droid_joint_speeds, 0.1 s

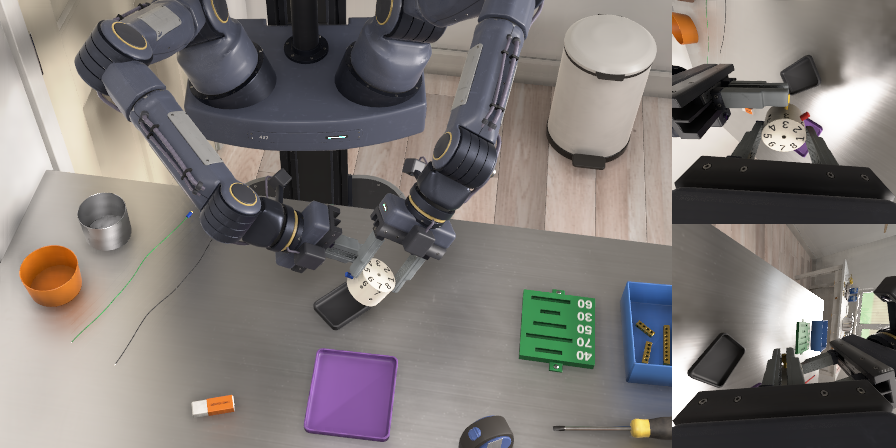R joints 2 61 34 63 8 56 8, 582 100 119, -8 83 -56, -2 56 83, 7. L joints 12 40 23 74 -3 49 7, 629 122 132, 30 -53 -79, 0 83 -56, 60. Torso joints 468. Camera 1478 80 1284, -63 -1 -77, 0 100 -2

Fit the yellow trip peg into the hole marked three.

[-0.06, -0.04, -0.06, 0.04, 0.01, 0.03, 0.16, 1.00, 0.00, 0.00, 0.00, 0.00, 0.00, 0.00, 0.00, 0.55, 0.000]
